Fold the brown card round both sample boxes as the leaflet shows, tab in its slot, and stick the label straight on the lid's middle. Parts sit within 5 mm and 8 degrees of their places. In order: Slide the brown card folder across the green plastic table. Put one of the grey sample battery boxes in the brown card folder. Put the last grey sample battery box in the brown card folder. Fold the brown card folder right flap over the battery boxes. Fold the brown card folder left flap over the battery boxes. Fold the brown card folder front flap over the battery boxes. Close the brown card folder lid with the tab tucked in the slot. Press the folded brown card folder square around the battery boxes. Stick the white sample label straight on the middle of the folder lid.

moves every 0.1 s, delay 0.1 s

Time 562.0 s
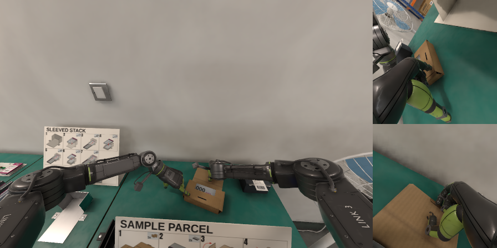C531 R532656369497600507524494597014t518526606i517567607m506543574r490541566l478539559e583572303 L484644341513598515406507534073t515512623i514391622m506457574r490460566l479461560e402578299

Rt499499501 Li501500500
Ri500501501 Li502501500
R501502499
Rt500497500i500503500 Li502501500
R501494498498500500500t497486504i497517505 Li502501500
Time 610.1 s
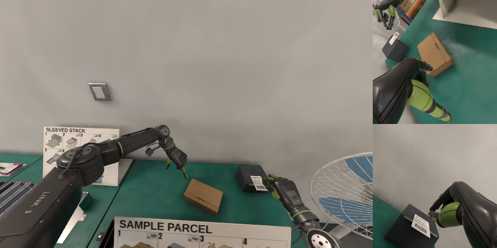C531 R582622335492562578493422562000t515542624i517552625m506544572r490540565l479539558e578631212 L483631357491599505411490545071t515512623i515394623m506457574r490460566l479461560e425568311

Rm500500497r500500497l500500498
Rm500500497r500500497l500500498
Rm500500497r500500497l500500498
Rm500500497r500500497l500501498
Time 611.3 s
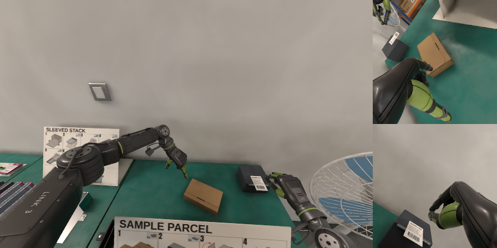C531 R582616334492562578493422562000t515540623i517552625m506544567r490541559l478540554e577631213 L483631357491599505411490545071t515512623i515394623m506457574r490460566l479461560e425568311

Rt500502500i500499500
Rt500503499i500495499
Rt501509497i501489497m500500498r500500499l500501499
Rt502514495i503485494m500500497r500500497l501500497
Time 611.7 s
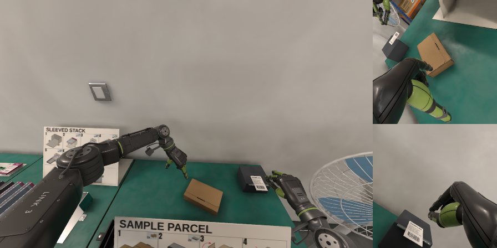C531 R582616334492562578493422562000t515540624i517551626m506544574r490540566l479539559e577631213 L483631357491599505411490545071t515512623i515394623m506457574r490460566l479461560e425568311

Rt501508497i501492497m500500497l501500497
Rt500503499i499497499m500500497r500500497l501500497
Rt500502499i498497499m500500497r500500497l500500498
Rm500500497l500501498
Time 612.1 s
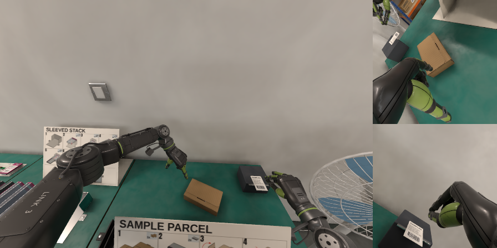C531 R582616334492562578493422562000t514540624i517551626m507544570r490540562l479539556e577631213 L483631357491599505411490545071t515512623i515394623m506457574r490460566l479461560e425568311

Ri501496499r500501498
Rr500501499
Ri500497499r500501500
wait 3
Rm500500501
hold
Rt501503498
Ri501498499
hold
hold
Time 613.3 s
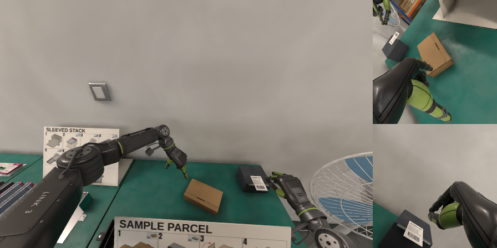C531 R582616334492562578493422562000t515539624i517550625m507544568r490541560l479540554e577631213 L483631357491599505411490545071t515512623i515394623m506457574r490460566l479461560e425568311

hold
hold
hold
hold
Rt500504499
Ri500501500
hold
hold
hold
hold
hold
hold
hold
hold
hold
hold
Ri500502500
Rt500504498
hold
hold
Rt500503499
hold
hold
Ri500502500
Ri500502500
Ri500502500
Ri500502500
Ri500502500
Ri500502500
Ri500502500
Ri500502500
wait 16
R501510490l500500501
R502522481t500497500i499509502m500500502r500500502l500500502e511486470
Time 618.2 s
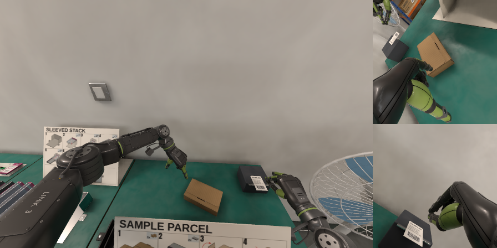C531 R582617334492562578493421561000t514537623i518548625m507544568r490541560l479540554e577631213 L483631357491599505411490545071t515512623i515394623m506457574r490460566l479461560e425568311

R502529480t500489500i499518502m500500505l500499504e516482468
R501530486t500486500i498524502m500500505r500500502l500499504e520482478
R501529497t500490501i497517500r500500502e513491493
R500524507i498506499r500500502e501502506
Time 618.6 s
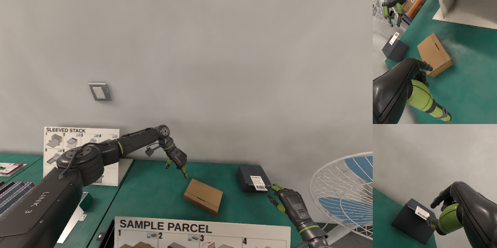C530 R583629327491562578493421561014t514526623i517567627m507544573r490541563l478539558e583625202 L483631357491599505411489545071t515512623i515394623m506457574r490460566l479461560e425568311

R498514514t501500501r500500502e499507514
R496506516e502506516
R497500516r500499501e500506517
R497499514t500501500r500499501e493508517
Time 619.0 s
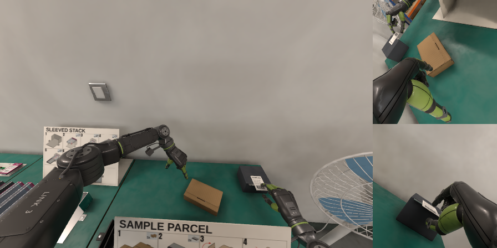C531 R582635333491562578493421561017t515524624i516569626m507544574r490541565l478539559e584626206 L483632357491599505411490545071t515512623i515394623m506457574r490460566l479461560e425568311

R498499508e492507511
R499499502t500501500r500500501
hold
hold
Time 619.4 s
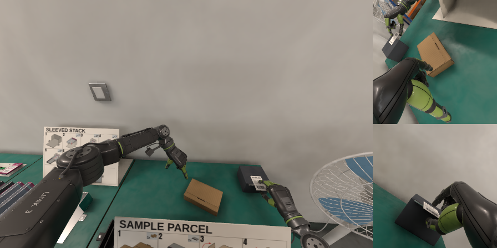C531 R582635337491562578493421561016t515525624i516569626m507544574r490540566l478539559e582629210 L483632357491599505411490545071t515512623i515394623m506457574r490460566l479461560e425568311

hold
hold
hold
hold
hold
hold
hold
hold
hold
hold
hold
hold
hold
hold
hold
hold
Rt500501500
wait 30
Rt500502500i500497500
Rt500505500i500494500
hold
Rt500505500i500494500
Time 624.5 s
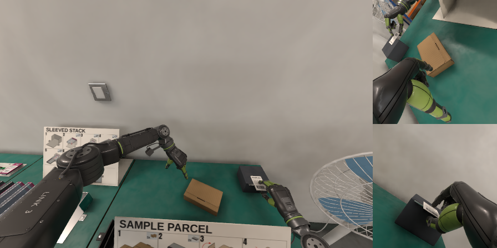C531 R582635337491562578493421561011t515528624i516567626m507544574r490540566l478539559e582629210 L483631357491599505411490545071t515512623i515394623m506457574r490460566l479461560e425568311

Rt500504500i501494500
Rt500504500i501494500
Rt500504500i501493500
Rt499505500i500493500
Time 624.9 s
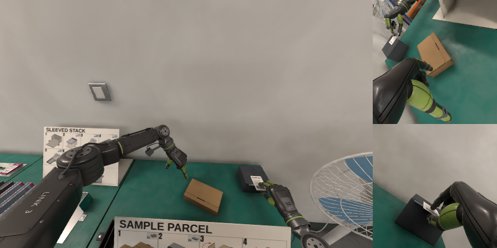C531 R582635337491562578493421561001t515535625i516558626m507544574r490540566l478539559e582629210 L483631357491599505411490545071t515512623i515394623m506457574r490460566l479461560e425568311

Rt499505500i500494499
Rt500505500i500497499
Rt500506499
Ri502492497r500500499
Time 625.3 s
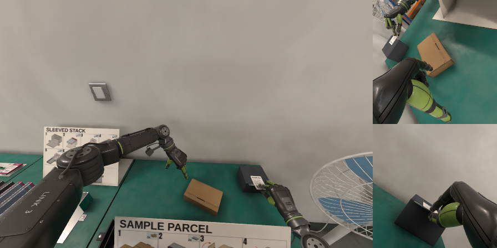C531 R582635337491562578493421561000t515539625i516554626m507544574r490540566l478539559e582629211 L483631357491599505411490545071t515512623i515394623m506457574r490460566l479461560e425568311

Rt501509496i502486495m500500498r500500497l501501498
Rt502513494i503482493m500500497
Rm500500497r500500497l501500497
Ri503485494m500500497r500500497l500500498
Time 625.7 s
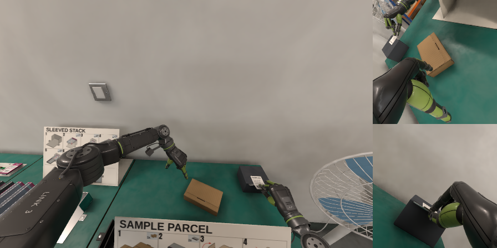C531 R582634337491561579493421561000t515540624i517551625m507544572r490540564l479540558e582629211 L483632357491599505411490545071t515512623i515394623m506457574r490460566l479461560e425568311

Rt501514495m500500497r500500497l500500498
Rm500500497r500500497l500500498
hold
Rm500500497r500501497l500501498
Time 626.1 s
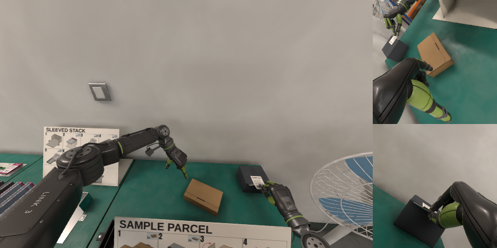C531 R582634337491561579493421561000t515540624i517551625m507544568r490540560l479540555e582629211 L483632357491599505411490545071t515512623i515394623m506457574r490460566l479461560e425568311

hold
Rm500500497r500501498l500501498
hold
Rm500501498r499501498l500501498
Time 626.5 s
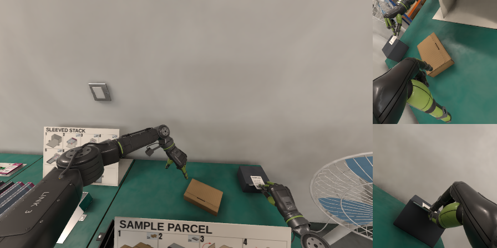C531 R582634337491561579493421561000t515540624i517551625m507544565r491541558l478541552e582629211 L483632357491599505411490545071t515512623i515394623m506457574r490460566l479461560e425568311

hold
hold
hold
hold
hold
hold
hold
hold
hold
hold
hold
hold
hold
hold
hold
hold
hold
hold
hold
Rt502514495m500500499r500501500
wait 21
R499495498
R499488498
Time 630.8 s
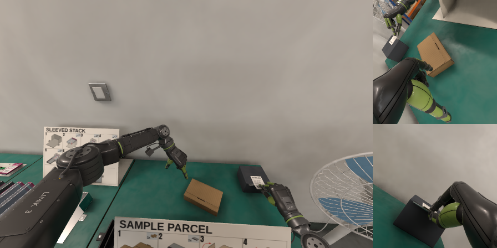C531 R582634337491561579493421561000t516540624i517551625m507545562r490543556l478542551e582629211 L483632357491599505411490545071t515512623i515394623m506457574r490460566l479461560e425568311

R498479497
R498472496i501489496
R499466496
R500464495
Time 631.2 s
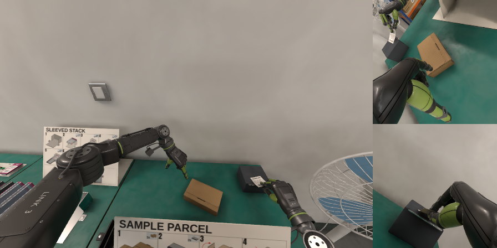C531 R581629336491562578493421562000t515539624i518549625m507545562r490543556l478542551e579630212 L483631357491599505411490545071t515512623i515394623m506457574r490460566l479461560e425568311

R500476496
hold
hold
hold
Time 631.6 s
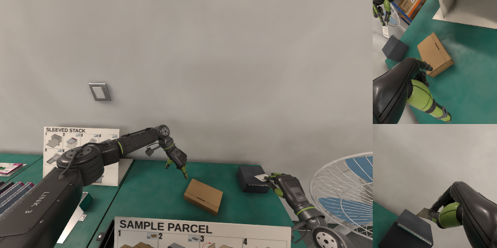C531 R582617335492562578493422562000t515540624i517549625m507545562r490543556l478542551e576632214 L483631357491599505411490545071t515512623i515394623m506457574r490460566l479461560e425568311

hold
hold
hold
Rt504514495
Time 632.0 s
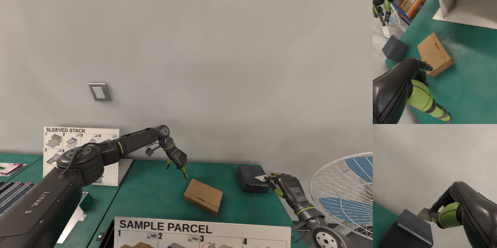C531 R582618335492562578493422562000t515540624i517549625m507545562r490543556l478542551e576632214 L483631357491599505411490545071t515512623i515394623m506457574r490460566l479461560e425568311

hold
hold
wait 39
Rt504515494i502489496
hold
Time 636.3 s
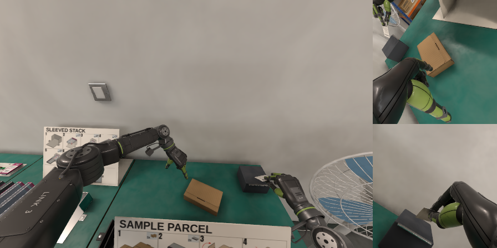C531 R582618335492562578493422562000t515540624i517549625m507545562r490543556l478542551e576632214 L483631357491599505411490545071t515512623i515394623m506457574r490460566l479461560e425568311

hold
R479500500500490502500e515494500
R459501501499479505500e529489503
R452501501498476506500e529490510
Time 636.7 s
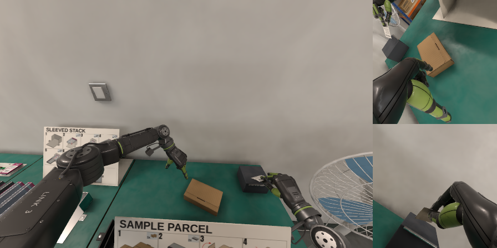C531 R576618335482562576489422561000t515540624i517550625m507545562r490543556l478542551e579631214 L483632357491599505411490545071t515512623i515394623m506457574r490460566l479461560e425568311

R451501502499475506500e520494517
R450502502499475506500e511499524
R450501502499475506500e504502529
R450501502498475506500e498505533
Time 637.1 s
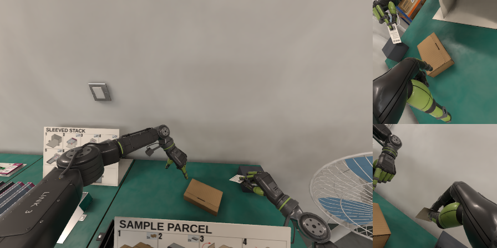C531 R554619336451561563475421556000t515540624i517550625m507545562r490543556l478542551e587628220 L483632357491599505411490545071t515512623i515394623m506457574r490460566l479461560e425568311

R450501502498475506500e493505536
R452503502499477506500e490505536 L500499499
R455505502499478505500e488504535
R463509502499482504500
